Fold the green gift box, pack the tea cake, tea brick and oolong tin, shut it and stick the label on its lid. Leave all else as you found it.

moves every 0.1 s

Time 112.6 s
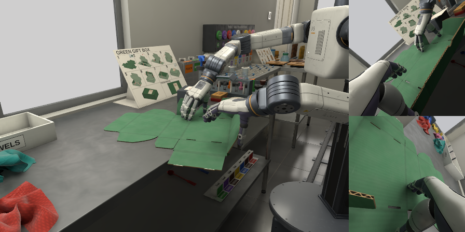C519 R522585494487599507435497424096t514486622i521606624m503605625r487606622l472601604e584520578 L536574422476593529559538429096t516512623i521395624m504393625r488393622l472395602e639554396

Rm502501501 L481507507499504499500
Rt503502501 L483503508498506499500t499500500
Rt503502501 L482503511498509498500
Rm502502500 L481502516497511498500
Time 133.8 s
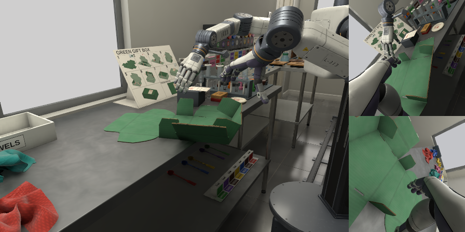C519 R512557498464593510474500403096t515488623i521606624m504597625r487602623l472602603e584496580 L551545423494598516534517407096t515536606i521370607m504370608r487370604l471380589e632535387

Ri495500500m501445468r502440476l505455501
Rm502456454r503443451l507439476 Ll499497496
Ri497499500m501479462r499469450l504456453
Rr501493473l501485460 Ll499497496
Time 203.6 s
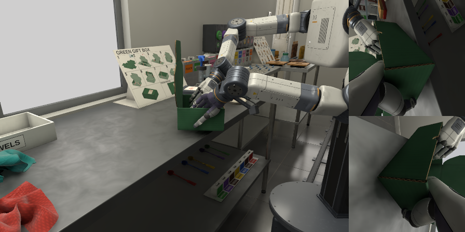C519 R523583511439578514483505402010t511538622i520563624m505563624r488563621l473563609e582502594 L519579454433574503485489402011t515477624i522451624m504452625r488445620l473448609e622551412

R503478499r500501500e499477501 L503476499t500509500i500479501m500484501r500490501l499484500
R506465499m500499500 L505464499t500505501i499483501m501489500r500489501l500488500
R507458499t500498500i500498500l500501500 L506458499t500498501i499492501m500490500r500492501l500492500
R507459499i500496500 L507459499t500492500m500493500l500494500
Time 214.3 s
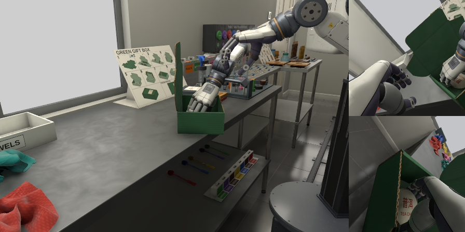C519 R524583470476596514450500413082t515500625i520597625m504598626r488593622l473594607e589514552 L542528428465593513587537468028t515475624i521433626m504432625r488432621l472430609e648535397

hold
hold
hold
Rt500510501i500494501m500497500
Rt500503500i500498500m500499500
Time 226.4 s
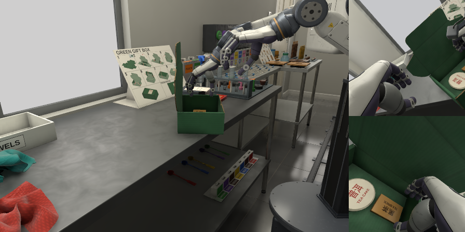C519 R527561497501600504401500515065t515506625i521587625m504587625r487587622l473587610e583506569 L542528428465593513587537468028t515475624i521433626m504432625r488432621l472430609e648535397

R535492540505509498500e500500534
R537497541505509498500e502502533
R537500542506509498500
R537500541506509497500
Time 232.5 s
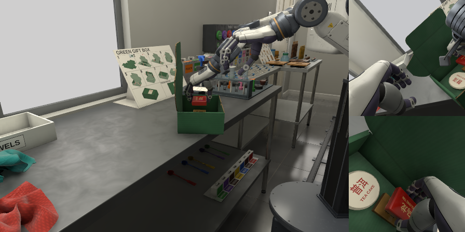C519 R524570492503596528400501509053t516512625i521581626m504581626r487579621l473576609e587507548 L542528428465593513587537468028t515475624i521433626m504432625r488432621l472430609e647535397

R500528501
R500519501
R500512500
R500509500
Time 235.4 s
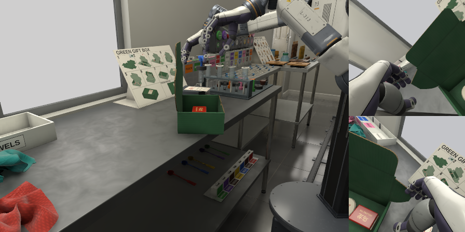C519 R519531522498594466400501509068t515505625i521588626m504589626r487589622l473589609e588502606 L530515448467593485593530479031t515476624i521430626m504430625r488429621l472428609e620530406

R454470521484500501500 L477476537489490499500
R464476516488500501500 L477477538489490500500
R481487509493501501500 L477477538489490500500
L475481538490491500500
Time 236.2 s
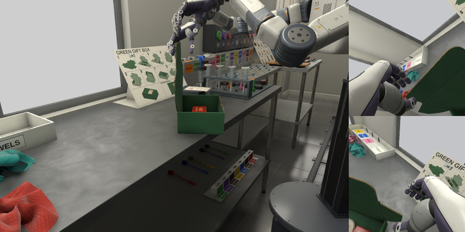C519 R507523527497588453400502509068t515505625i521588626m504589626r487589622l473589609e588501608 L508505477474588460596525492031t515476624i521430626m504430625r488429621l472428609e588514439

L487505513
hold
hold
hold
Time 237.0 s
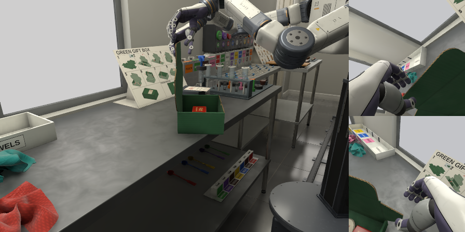C519 R507524526497588453400502509048t515515625i521578626m504577626r487579622l473579610e588501607 L504511476473588460596526492031t515476624i521430626m504430625r488429621l472428609e588516440

R500502499t500502500i500495500m500496500r500495500l500499499 L495518491
Rt500503500l500498500 L495517492
Rt500502499i500497499m500497499l500499500 L497511495
Rt500508499i500496499m500497499
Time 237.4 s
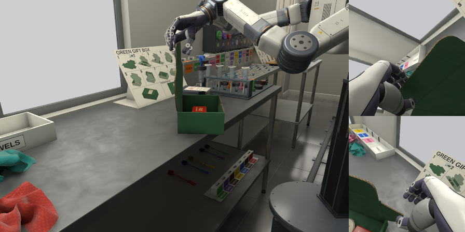C519 R507524526497588453400502509039t515519624i521574625m504574625r487575622l473577609e588501607 L503517473473588460596526492031t515476624i521430626m504430625r488429621l472428609e590519438

Rt500501500i501500500m500500499
Ri500501500m500501500
hold
Lt500495500i500506500m500505500r500504500l500505500
hold
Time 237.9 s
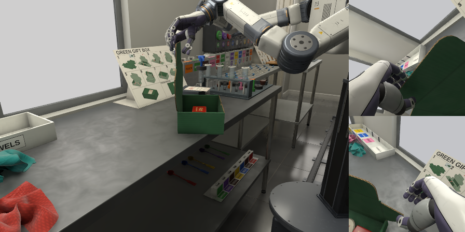C519 R507524526497588453400502509039t515520625i521574625m504574625r487575622l473577609e588501607 L503517473473588460596526492026t515473624i521433626m504433625r488431621l472431609e590519438

Lt500495500i500506500m500505500r500504500l500505500
Lt500496500i500507500m500505500r500504500l500506500
Lt500496500i500506500m500505500r500504500l500506500
Lt500496500i500507500m500505500r500504500l501506500
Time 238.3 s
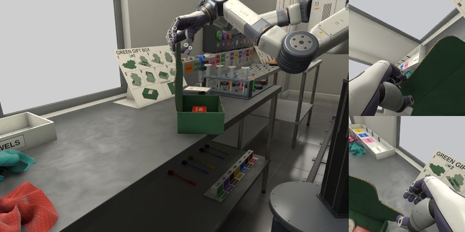C519 R507524526497588453400502509039t515520625i521574625m504574625r487575622l473577609e588501607 L503517473473588460596526492013t515468624i521441626m504439625r488437621l472438609e590519438

Lt500496500i500507500m500505500r500504500l501506500
Lt500496500i500507499m500505500r500504500l500506500
Lt500496500i500506499m500505500r500504500l500506500
Lt500496500m500505500r500505500
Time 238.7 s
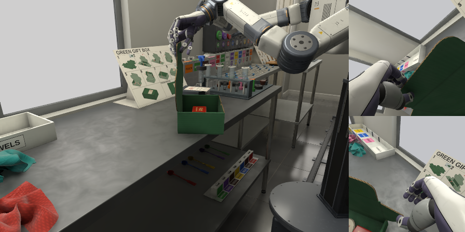C519 R507524526497588453400502509039t515520625i521574625m504574625r487575622l473577609e588501607 L503516473473588460596526492002t515464625i521448626m504445626r488442621l472445610e590519438

Li500501500m500505500r500505500
Lt501492497i500504498m500502498r500510500l500504500
Lt502483493i499509496m501503497r500502499
Lt503477490i499511495m501504497r501504498
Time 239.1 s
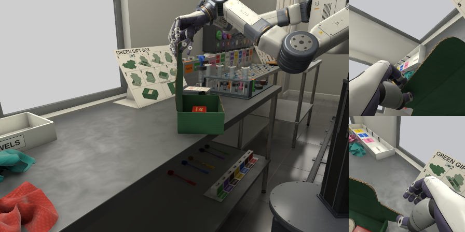C519 R507524526497588453400502509039t515520625i521574625m504574625r487575622l473577609e588501607 L503517473473588460596526492000t515462624i520450625m504447625r487445622l472449610e590519438

Lr501505498
Li500511495r501504498l500501500
L503500499500500505500m500505498
L509501499501500513500r501505498
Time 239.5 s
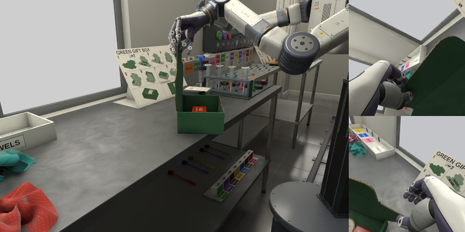C519 R507524526497588453400502509039t515520625i521574625m504574625r487575622l473577609e588501607 L503517473469586460595530491000t515462624i522450625m504447625r488445622l472451610e591520438

L515502498502500520500r500504498
L518503498503500522500
L517504498503499523500e526523479
L515505499502499524500
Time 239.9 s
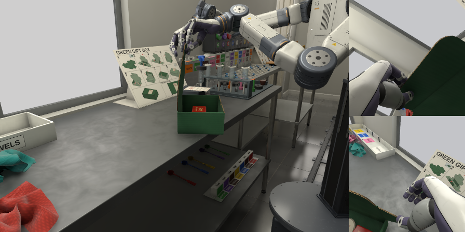C519 R507524526497588453400502509039t515520625i521574625m504574625r487575622l473577609e588501607 L509517473444574463582558493000t514462624i522450625m504446625r487443622l472451610e600530430

L514506499502500525500
L514507499503500525500
L512508499503500523500t504479492i497510496r501508497
L509509499502500520500
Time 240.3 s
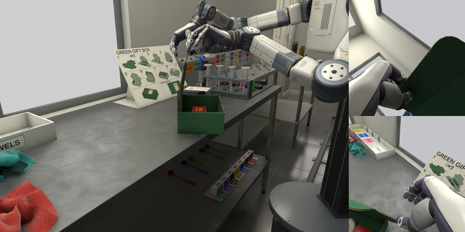C519 R507524526497588453400502509039t515520625i521574625m504574625r487575622l473577609e588501607 L514518472423554465559581495000t513462624i521449625m504446625r487442623l472451610e612539425

L506509499501499517500
L505510499501499516500
L505513499502500515500t506479491r502509496e513509498
L504517498502500514500
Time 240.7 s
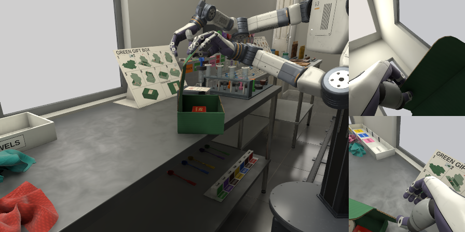C519 R507524526497588453400502509039t515520625i521574625m504574625r487575622l473577609e588501607 L517521472414537466540591497000t513461623i519449625m504446626r487442623l472451610e618543424

L501520499501500512500
L497523500501500509500t506481493i500512495r501508496
L493525501501500507500
L492526501501500507500t505482493i500514494r500504498
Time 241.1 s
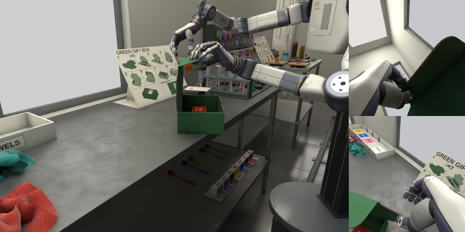C519 R507524526497588453400501509039t515520625i521574625m504574625r487575622l473577609e588501607 L516527472409525466527596497000t515460623i519447626m504447625r488447620l472451610e621546424

L491524501501500507500
L491523501501499506500i500516493r500499500
L492519501501499504500i501515494m500504498r500498501
L494513501
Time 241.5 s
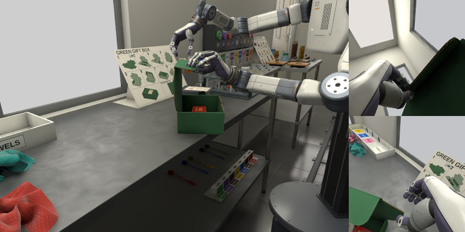C519 R508524526497588453400501509039t515520625i521574625m504574625r487575622l473577609e588501607 L514533472407516466518598498000t517460624i521444627m504446625r488447620l472451610e621548428

L496509500500500499500
Lt500483493
hold
Lt498488495i497513495m500504498
L499504502500500496500t499496499i499505499m500501500
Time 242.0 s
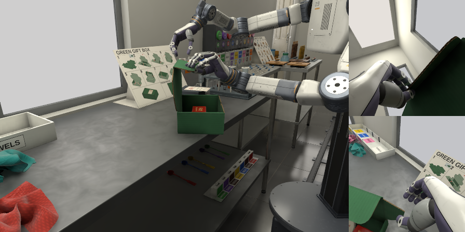C519 R508524526497588453400501509039t515520625i521574625m504574625r487575622l473577609e588501607 L514533472407515466517599498000t519459624i522444627m504446625r488446620l472451610e621548428

L501501501500500495500t500501500i501499500m500499500r500499500l500499500
L502497500500500495500t501503500i501497500m500497500r500496500l500496500
L502495500499500494500t501505500i501496499m500496499r500494500l499495500
L502494500499500493500t499517500i500485498m500485500r500488501l499479500
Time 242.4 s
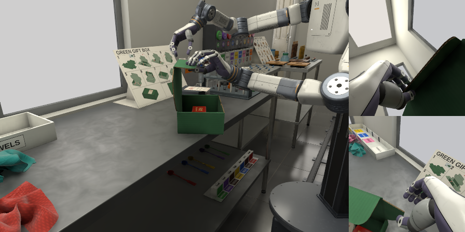C519 R507524526497588453400502509039t515520625i521574625m504574625r487575622l473577609e588501607 L515532472408521466523597498007t519462624i523439627m504442626r488443620l472447609e622548427

L502493500499500492500t497517501i499482498m501479500r500484501l500478500
L502492499499500491500t497513500i498483496m501482498r500487501
L505490500499500491500t498506500i498496499m501493499r500492500l501492499
L516483505500500489500i499503500m500502500r500496500e501497494
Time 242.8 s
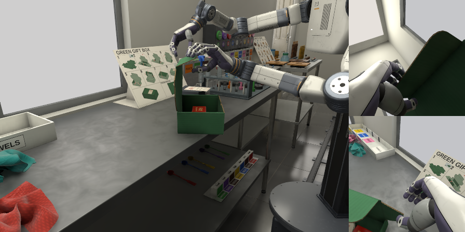C519 R507524526497588453400502509039t515520625i521574625m504574625r487575622l473577609e588501607 L516529472411531466534594497043t516479624i521421624m504421624r488426622l472425609e622547425

L527477508501501487500t499501500r500497500l501498500e501496494
L526477497505504484500m499503500r500501500
L517485482509507482500i500501500
L506494469513509482500m500501500
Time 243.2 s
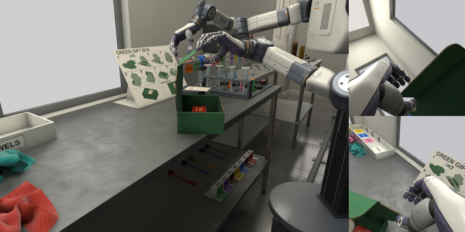C519 R507524527497588453400502509039t515520625i521574625m504574625r487575622l473577609e588501607 L525522471419551473553585500040t515480624i521425625m504425625r488425622l473423609e624544419

L499500463515510483500
L495503460516510484500e515469455
L495503461516510485500e517464455
L495503460517510484500
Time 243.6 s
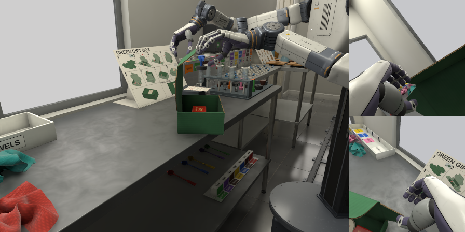C519 R507524526497588453400502509039t515520625i521574625m504574625r487575622l473577609e588501607 L525523457431572497572569508040t515480624i521425625m504426625r488425622l473423609e630532401

L495504461517510484500
L493504462516510484500
L490504465516510484500
L484503471516510483500
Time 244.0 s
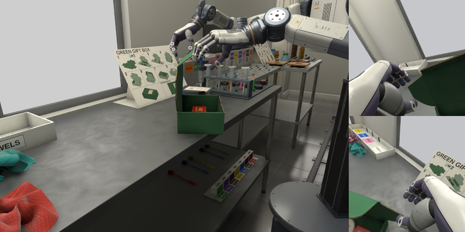C519 R507524526497588453400502509039t515520625i521574625m504574625r487575622l473577609e588501607 L523525442450583523586549510040t515480624i521425625m504426625r488425622l473423609e636516388

L479503478516510483500
L473502486515510483500
L469502492515510482500
L467502496514510482500
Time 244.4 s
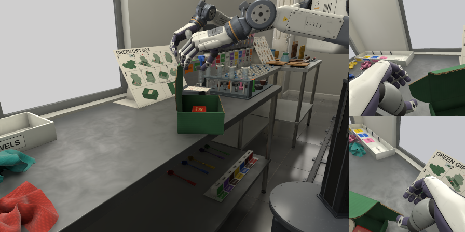C519 R507524526497588453400502509039t515520625i521574625m504574625r487575622l473577609e588501607 L513526436475585547597525506040t515480624i521425625m504426625r488425622l473423609e626510390

L467503497514510483500
L470503497513510485500
L473503497511509486500
L479502498508507489500
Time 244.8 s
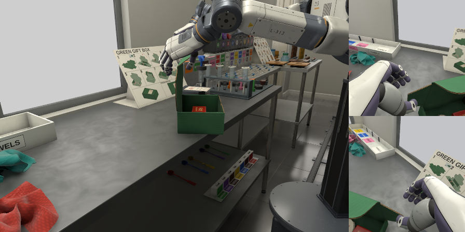C519 R507524526497588453400502509039t515520625i521574625m504574625r487575622l473577609e588501607 L502527435501577564600504494040t515480624i521425625m504426625r488425622l473423609e606508404

L488502499505503494500
hold
hold
hold
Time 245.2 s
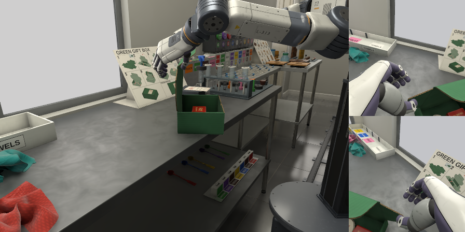C519 R507524526497588453400502509039t515520625i521574625m504574625r487575622l473577609e588501607 L499527435507574567600499491040t515480624i521425625m504426625r488425622l473423609e600505409

hold
hold
hold
hold
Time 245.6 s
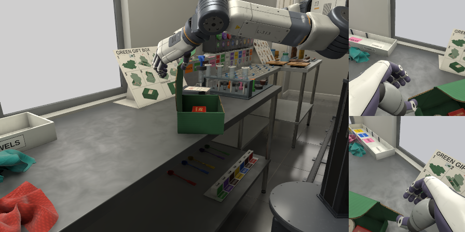C519 R507524526497588453400502509039t515520625i521574625m504574625r487575622l473577609e588501607 L499527435507574567600499491040t515480624i521425625m504426625r488425622l473423609e600505409

hold
R500508495 L501507505
R500517491500499501500 L502514512
R500523488 L503518515500500501500
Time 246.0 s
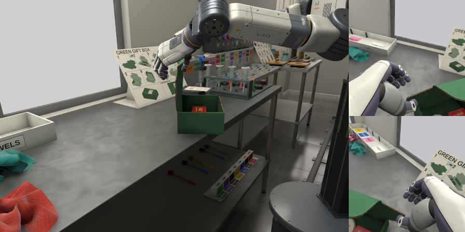C519 R507527525497588453400501509039t515520625i521574625m504574625r487575622l473577609e588503606 L500530437507574567600499491040t515480624i521425625m504426625r488425622l473423609e601507409

R500522488 L503517515
R500522488500500501500 L503517515500500501500
R500520489501500502500 L503515514500500501500
R500513493 L502509509
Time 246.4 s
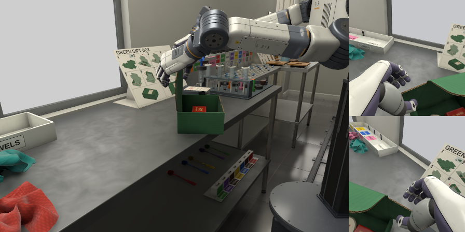C519 R507536520496588453400500508039t515520625i521574625m504574625r487575622l473577609e588507603 L501536443506574567600500491040t515480624i521425625m504426625r488425622l473423609e603512409

hold
hold
L500500500
hold
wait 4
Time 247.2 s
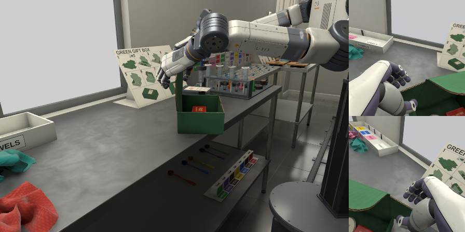C519 R507537519495589454400499508039t515520625i521574625m504574625r487575622l473577609e588508602 L501537444505574567600500491040t515480624i521425625m504426625r488425622l473423609e604513409

Re499492504
Re496481506
R500500500e495474507 L500499500
Re495471506
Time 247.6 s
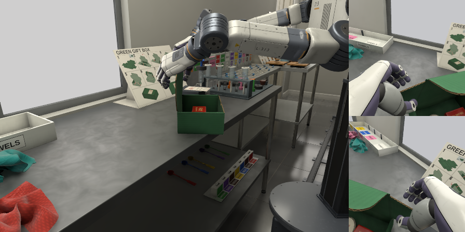C519 R507537519495589454400499508039t515520625i521574625m504574625r487575622l473577609e587502604 L501537444505574567600500491040t515480624i521425625m504426625r488425622l473423609e603513409

Re496472505
Re497472504
Re497471502
Re497478499
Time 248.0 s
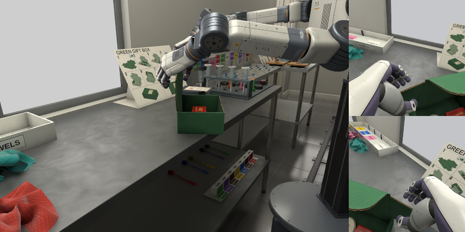C519 R507537519495588454400499508039t515520625i521574625m504574625r487575622l473577609e585490606 L501537444505574567600500491040t515480624i521425625m504426625r488425622l473423609e603513409

hold
hold
hold
hold
Rt500506500i500496500m500495500r500494500l500495500 Lt500496500i500504500m500505500r500505500l500504500
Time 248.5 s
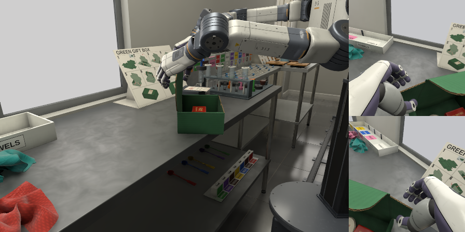C519 R507537519495589454400499508039t515520625i521574625m504574625r487575622l473577609e585488605 L501537444505574567600500491040t515480624i521425625m504426625r488425622l473423609e604513409

R500500500
Rt500505500m500495500r500494500l500495500 Lm500505500r500505500l500504500
Rt500505500i500497501m500495500r500494500l500495500 Lt500497500i500503500m500505500r500505500l500504500
Rt500504500i500497501m500495500r500494500l500495500 Lt500497500i500503500m500505500r500505500l500504500
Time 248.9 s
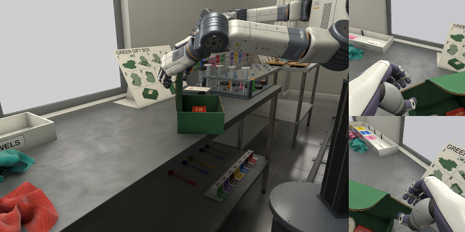C519 R507537519495589454400499508027t515526625i521570625m504568625r487567622l473570609e585488605 L501537444505574567600500491030t515476624i521430625m504432625r488432622l473429609e604513409

Rt500505500i500496500m500495500r500494499l500495500 Lt500497500i500503500m500505500r500505500l500505500
Rt500505500i500493500m500495500r500494499l500495500 Lt500497500i500503500m500505500r500505500l500505500
Rt500505500i500494500m500495500r500494500l500495500 Lt500497500i500503500m500505500r500505500l500505500
Rt500505500i500494500m500495500l500495500 Lt500496500i500503500m500505500r500505500l500506500
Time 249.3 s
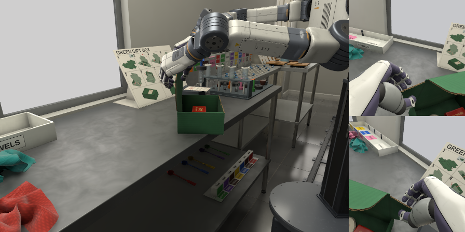C519 R507537519495589454400499508015t515532625i521563626m504561625r487559621l473564609e585488605 L501537444505574567600500491021t515473624i521434625m504439625r488438622l472435609e604513409

Rt500505500i500493500m500495500r500495500l500495500 Lt500496500i500503500m500505500r500505500l500506500
Rt499505500i500494500m500495500r500494500l500495500 Lt499496500i500503500m500505500r500505500l500506500
Rt499505500i500493500m500495500r500494500l500495500 Lt499496500i500503500m500505500r500505500l500506500
Rt500505500i500493500m500495500l500495500 Lt500496500i500503500m500505500r500505500l500506500
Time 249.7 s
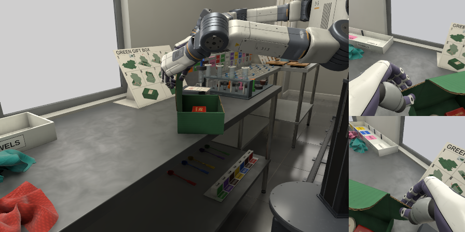C519 R507537519495589454400499508002t515538625i521555626m504555625r487553622l473557609e585488605 L501537444505574567600500491012t515468624i521437625m504445626r488445622l472443610e604513409

Rt500503499i500497499m500500499r500498499l500494500 Lt500496500i500503500m500505499r500505500
Rt501508497i500497498m500500499r501497499 Lt500496500i500501500m500500499r500503500
Rt501514494i500495497m500498498 Lt500496500i500498500
Rt501515494i500494497r501497499 Lt500495500m500498500
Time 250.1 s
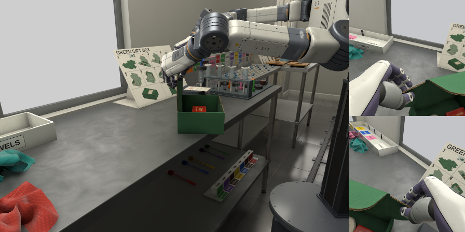C519 R507537519495589454400499508000t515539624i521553625m504554625r487552622l473552609e585488605 L501537444505574567600500491006t515463624i521439625m504446625r488448622l472447609e603513409

Ri499493497m500497499l500499500 Lt500499500i500499501r500499500l500499500
Rr500496498 Lt500495498i500503500m500501500
Lt501490496i500506498m500503499r500500499
Lt501487495i500507497m500504498r500501499
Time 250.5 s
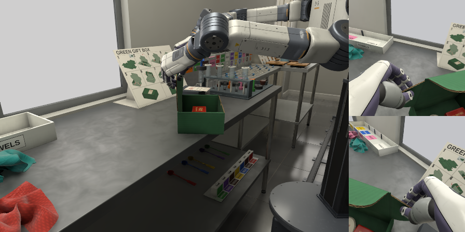C519 R507537519495589454400499508000t515540624i520553625m504553624r487551622l473551609e585488605 L501537444506574567600500491002t515460624i521441625m504446625r487447622l472446609e603513409

Rr501497499 Lt501489496r500502499
R501500500500501500500 L501500500500499500500m500505498r501503499
R504500500500506501500 L504500500500494501500
R507500499500511502500 L507500499500488502500
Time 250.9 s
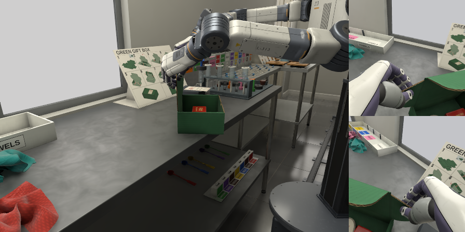C519 R507537519494589454401499511000t515540624i520553625m504553624r487551622l473551609e585488605 L501537444503574567600501494000t515459623i521444623m503446625r488447622l472446609e605514408

R509500499499514502500 L510501499501485502500m501505498
R510500498499515502500e498501496 L510501499501485502500
R510500497499517502500e497501493 L511501501501483502500e525501479
R511501496500519503500e496503489 L512501502501481502500i500501500r500504498
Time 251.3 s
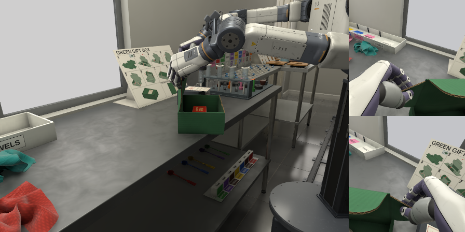C519 R511537519481588456405496532000t515539624i520553625m504553625r487552622l473551609e585489604 L504537444486574566599504516000t515459623i521444623m504446625r488446622l472446609e615516400

R512501494499520503500e495505485 L514502503502481502500
R513501493499520502500e494506481 L515502504502481502500
R511501491499518502500e494504480 L513502506502482501500
R510502490499516502500 L512502508502483501500
